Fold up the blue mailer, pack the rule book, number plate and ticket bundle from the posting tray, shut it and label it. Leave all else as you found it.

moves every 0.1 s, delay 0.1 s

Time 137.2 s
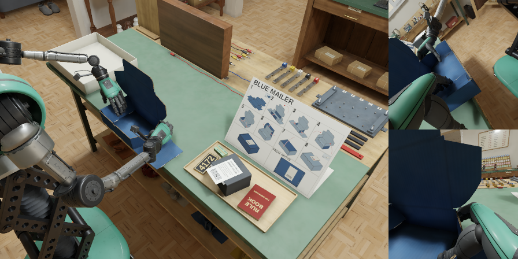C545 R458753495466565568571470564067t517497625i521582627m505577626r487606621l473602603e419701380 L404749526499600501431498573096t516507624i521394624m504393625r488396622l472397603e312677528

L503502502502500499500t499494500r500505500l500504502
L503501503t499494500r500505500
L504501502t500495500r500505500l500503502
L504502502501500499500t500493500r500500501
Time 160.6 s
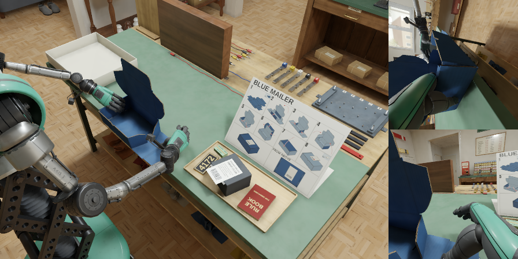C545 R476745477467565568569467564096t515488623i521603625m504606625r488607622l472603603e424695369 L408754533550578537434507575005t517448623i521429625m504428624r487428622l472428609e294683520

hold
hold
L498516502
L498518502
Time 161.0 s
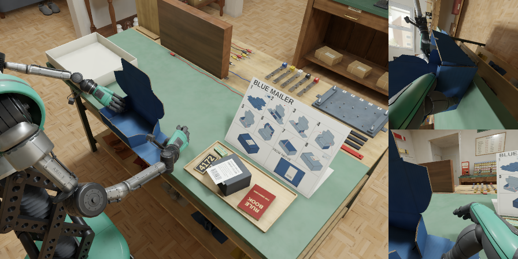C545 R476745477467565568569467564096t515488623i521603625m504606625r488607622l472603603e424696370 L408755533550578537434507575004t517448623i521429625m504428624r487428622l472428609e295683520

hold
hold
hold
L499519501
L499521501
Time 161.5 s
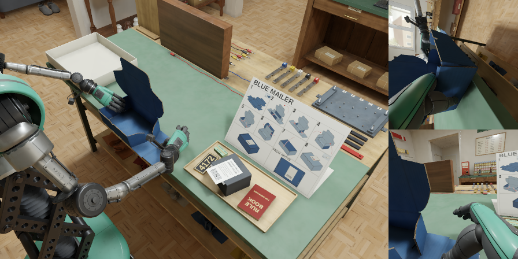C545 R476745477467565568569467564096t515488623i521603625m504606625r488607622l472603603e424696370 L408755533550578537434507575004t517448623i521429625m504428624r487428621l472428609e295683520

hold
hold
hold
L499515501t501484492i500509498l500501500
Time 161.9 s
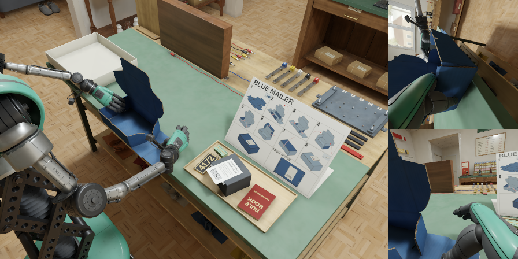C545 R476745477468565568569467564096t515488623i521603625m504606625r488607622l472603603e424696370 L408755533550579536434508575004t516448623i521429625m504428624r487429621l472428609e295684520

L499508501t501487494i500507499m500502500r500502500e498500500
L499502501t500489495i500506499m500501500
L499498501t500491496i500505499
L500497500t500492497i500505499m500501500
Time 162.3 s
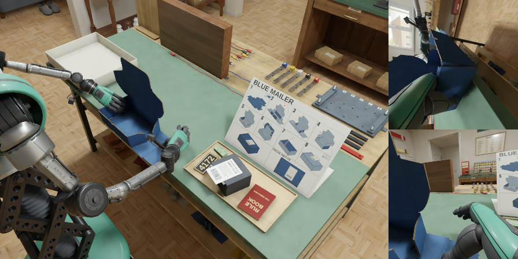C545 R476745477467565568569468564096t515488623i521603625m504606625r488607622l472603603e424696369 L408754533550579537434506575005t517448623i521428625m504428625r487428622l472429609e294682521

L500498500t499493497
Li500503500m501500500r500501500
Lt500493497
hold
